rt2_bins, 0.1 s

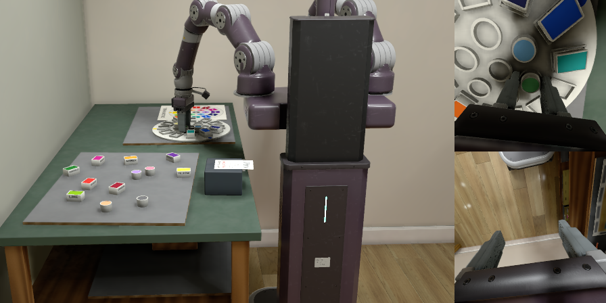R 412 -35 77, 0 0 -100, 0 100 0, 94. L 425 427 39, 0 0 -100, -94 35 0, 38. Base. Camera -1643 347 637, 95 -4 -32, -4 -100 0

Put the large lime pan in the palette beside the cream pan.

0 128 128 128 128 128 128 0 128 128 135 128 128 128 133 128 128 128
